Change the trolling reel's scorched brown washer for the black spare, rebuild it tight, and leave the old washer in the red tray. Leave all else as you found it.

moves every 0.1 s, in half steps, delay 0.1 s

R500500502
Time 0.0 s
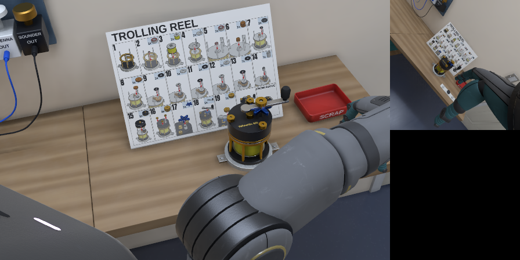C544 R559629371500600500467500595081t513490603i518589604m503590605e503589308

R500494502
R500480502e500482500
R498462502e500464500
R498444500e500448500
R500436500e500446500
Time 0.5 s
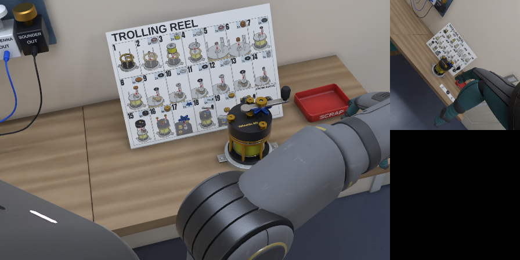C544 R559625371500600500467500595081t513490603i518589604m503590605e503584308

R500440502e500446500
R500448502e500446500
R500462502e500448500
R500478502
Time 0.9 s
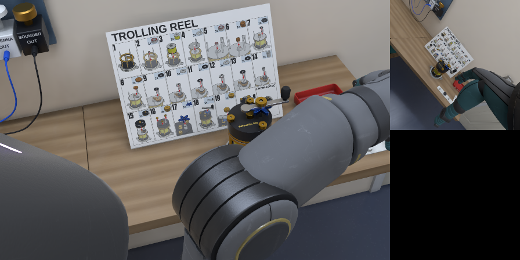C544 R559615371500600500467500595081t513490603i518589604m503590605e503575308

hold
R498498502
hold
hold
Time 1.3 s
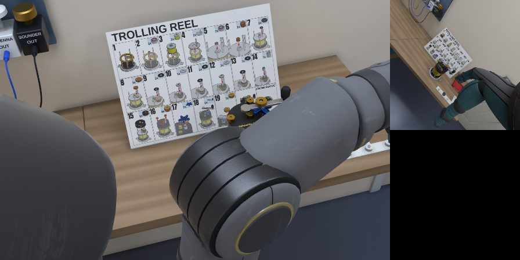C544 R559613371500600500467500595081t513490603i518589604m503590605e503573308

hold
B500499500
B501493499
B503482496
B506470494
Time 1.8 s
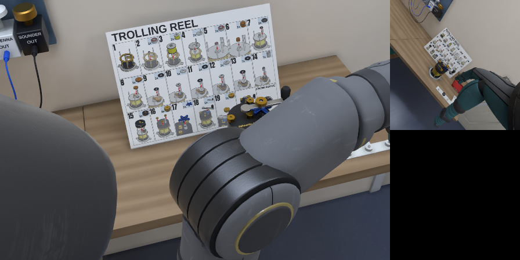C544 R560613371500600500468500595081t513490603i518589604m503590605e506573310

B508459492
B509450491
B510442489
B511436488
